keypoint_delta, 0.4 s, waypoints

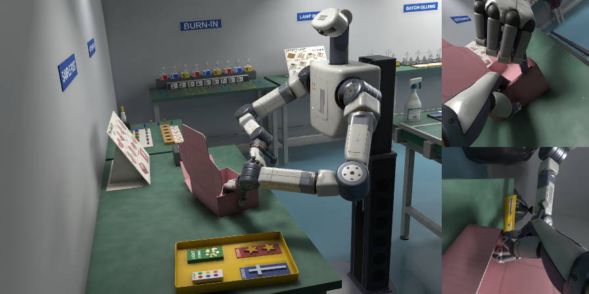R 44 634 1504, -70 57 -42, 44 -11 -89, 0, tips 48 58 106, 20 43 63, 5 40 64, -10 38 59, -22 38 54. L 18 708 1480, -9 97 23, 37 25 -89, 6, tips 15 -37 123, 20 -58 125, 4 -57 125, -13 -57 122, -28 -59 109. Base. Camera 1544, -2 31 95, 100 7 0

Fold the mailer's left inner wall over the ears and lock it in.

R499490503498499501498499501t493499503i500499500m500500500r500500500l501499501 L500500499496499505501502495t500494498i500506498m501504498r500502499l500501499
